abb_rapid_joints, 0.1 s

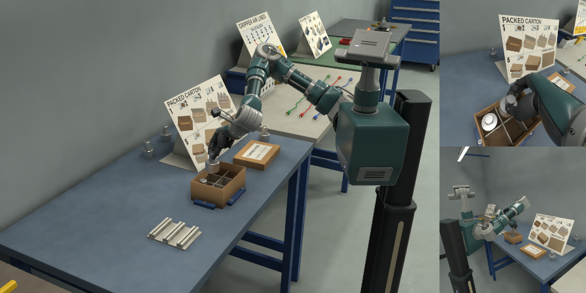R joints 120 29 -117 117 -103 99 -9, 524 -111 151, 42 7 -91, 16 -99 0, 16, tips 15 31 124, 24 62 125, 7 62 125, -10 43 56, -22 42 51. Torso joints 665. Base. Camera 522 1349 878, -1 -90 -43, -100 1 0
MoveAbsJ [120.2,28.6,-117.1,117.3,-103.2,98.9,-8.5], vmax, fine, tool0;
g_MoveTo 16.4;
Set_thumb [14.9,31.0,123.9];
Set_index [23.6,62.4,125.3];
Set_middle [6.5,62.4,125.4];
Set_ring [-10.0,43.1,55.8];
Set_little [-21.8,41.8,50.9];
Set_torso [664.5];
Set_base [0.0,0.0,0.0];

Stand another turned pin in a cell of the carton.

MoveAbsJ [119.4,28.0,-117.9,117.0,-104.2,99.0,-8.2], vmax, fine, tool0;
g_MoveTo 1.1;
Set_thumb [17.9,50.0,117.9];
Set_index [22.5,53.4,122.3];
Set_middle [6.1,52.1,121.1];
Set_ring [-10.1,43.4,55.6];
Set_little [-21.3,41.5,51.3];
Set_base [-0.1,-0.1,0.0];
